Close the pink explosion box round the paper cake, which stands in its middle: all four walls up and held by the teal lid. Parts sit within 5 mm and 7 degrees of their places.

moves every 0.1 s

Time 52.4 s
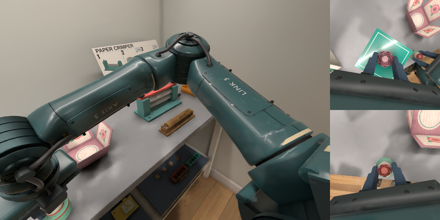C533 R437584290471595515546500589034e507519331 L398555278498593538600498510035e377515187

R496450521500494500500 L486505552500514495500
R494456536500489500500 L484505557501515494500e499493547
R491468550500484499500 L483505558502515494500e501497550
R490478558500482500500 L484505558503514495500e503503553
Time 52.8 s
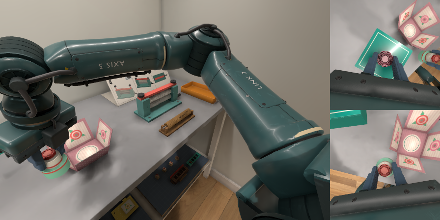C533 R434566305470595510530500595034e516516335 L391557301515592537599489488035e376512208

R490484560500481501500 L484505557503514495500e506509555
R491488558500482501500 L485504554503514495500e509513556
R491491554501483501500 L485504552504513495500e513516557
R493501541501487501500 L488504544504511495500
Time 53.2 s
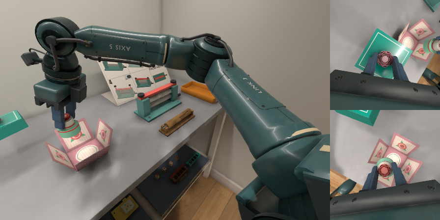C534 R429560332468595499501501600034e520521338 L383559328531588536592482465035e380517232

R496513525501492501500 L491503534503508496500
R499514511501496501500 L494501521502505498500
hold
hold
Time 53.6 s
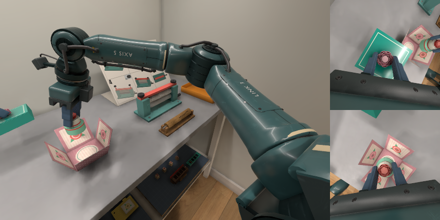C534 R429564337467594498496501600034e521525339 L381559335536586536589480459035e385522245

hold
R500515499 L500500500
R501531499
R502537499500499500500
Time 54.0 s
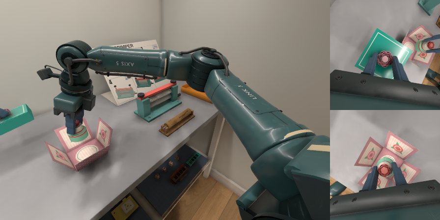C534 R429573337467595498496500600034e521528340 L381559335536586536589480459035e385522245

R502536500
R501536500
R500535500
R500525499
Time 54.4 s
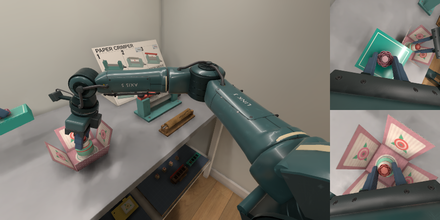C534 R429588337468595498495500600034e522536341 L381559335536586536589480459035e385522245

R500514499
R500507500
R500504500500500500520
hold
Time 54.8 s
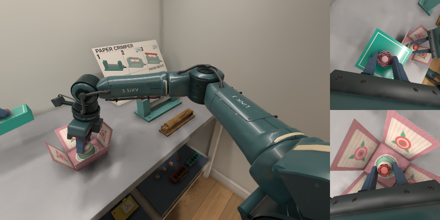C533 R429590337467595498495500600037e522538341 L381559335536586536589480459035e385522245

hold
R500500500
R500498500
R500489500
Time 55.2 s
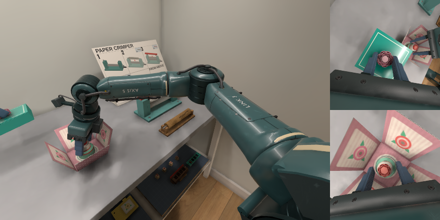C534 R430590336467595498495500600054e522538341 L381559335536586536589480459035e385522245

R500477500
R500464501
R502457501500500501540
R514462500500500506540e523484503
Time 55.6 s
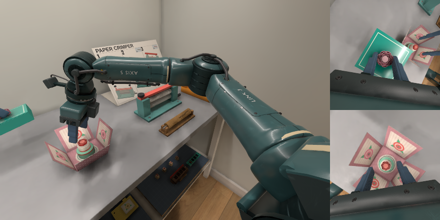C533 R431574337465594498495500600062e523532341 L381559335536586536589480459035e385522245

R528475500500500511540e546493507
R538491502499501515540
R543503502499500518533
R545508501499500519500
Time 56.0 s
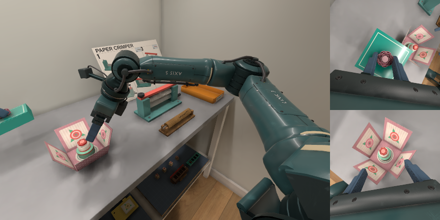C534 R448571337444583498496499600098e548534344 L381559335536586536589480459035e385522245

R545509500499500519500 L503500500
R538513500499500520500 L518503500500500496500
R527519501499500522500 L534506500501500493500
R502526500499500519500 L541507500501500491500
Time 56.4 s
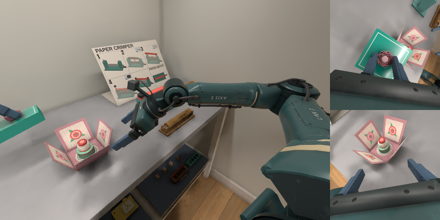C533 R461577338423564497496499600108e578545336 L388560335540584536588476459035e384522243

R478530499499500514500 L542506500501500490500
R471526499499500510500 L541507500501500490500
R478518500499500507500 L538506500501500492500e497502496
R489509500500500504500 L524502500500500495500
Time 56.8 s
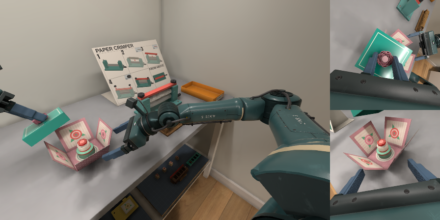C534 R451588337414550496496500600108e574553337 L408563335551577538584464459035e381524240

R497503500 L508500500500500498500
hold
hold
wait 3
R500500501
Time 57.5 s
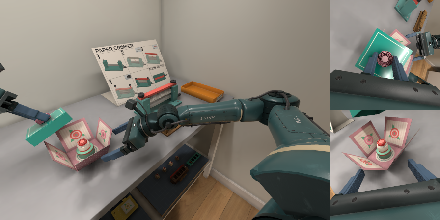C533 R451589337413550497496499600108e573554337 L408563335552576538583463459035e381524240

hold
hold
hold
R496500500e497498502 L503505500
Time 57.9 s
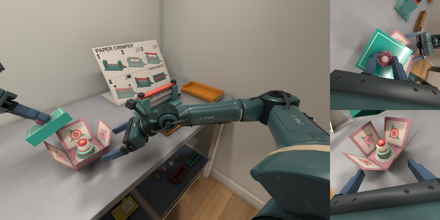C533 R451589338413550497496499600108e573554337 L408563336552577538583463459035e381524240

R493500500499500500500e492499503 L505511500
R491500500e492499504 L506513500
R492501499 L507510500
R492501499 L509505500
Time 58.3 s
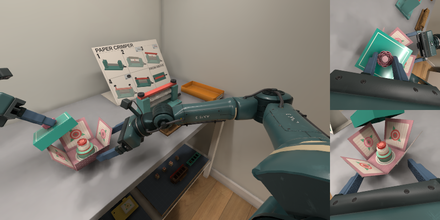C534 R448589337413550496496500600108e570553339 L411568336552577538583463459035e381526240

R492500500500501500496 L511500500
R493500500 L511498500
R494498500500500500489 L511496500
R494497500 L513496499
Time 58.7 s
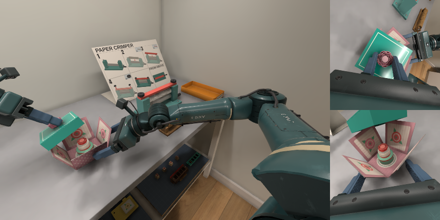C534 R444588337413550497497500600097e567554340 L416567336552577538583463459035e382525241

R493497499500500500494 L514496499
R492498499 L513497499
R492498500500500500494 L512497499
R493498500 L512497499
